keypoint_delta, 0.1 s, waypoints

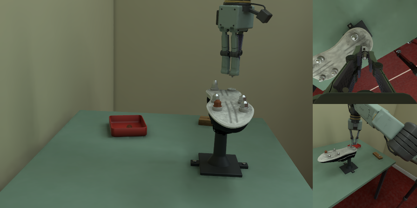R 192 149 965, 0 100 0, 64 0 77, 13. Base. Camera 399, 1 25 97, 100 -3 0

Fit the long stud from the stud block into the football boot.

R500520498509500509492500490 B500500500
